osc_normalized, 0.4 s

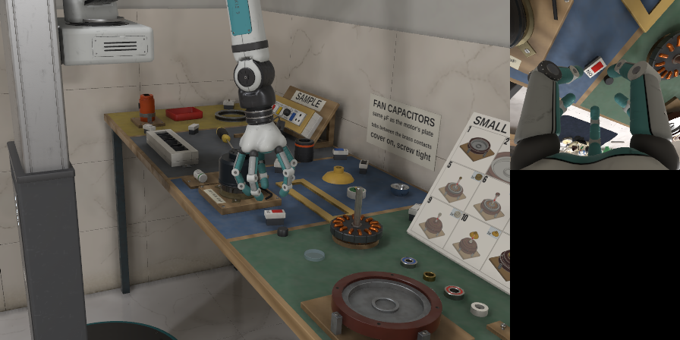R 342 -349 92, 10 -12 -99, -28 -95 9, 70, tips 0 -42 147, 42 -13 147, 26 35 147, -26 35 147, -42 -13 147. Base. Camera -216 -1415 544, 42 85 -32, 90 -43 2

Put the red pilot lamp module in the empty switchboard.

[0.113, 0.001, -0.175, 0.176, 0.137, -0.005, 0.27, 0.000, 0.012, 0.003, -0.011, 0.006, 0.003, -0.004, -0.008, 0.002, 0.004, -0.007, 0.002, 0.011, 0.006, 0.003, 0.000, 0.000, 0.000]
